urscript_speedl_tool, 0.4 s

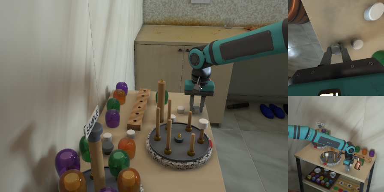R 218 516 847, 0 100 0, -99 0 11, 29. Camera 1316, 0 47 88, 100 0 0

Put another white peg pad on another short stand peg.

speedl(in_tool([0.112, 0.029, -0.138, 0.00, 0.00, 0.00]), a=5)
rq_move(202)
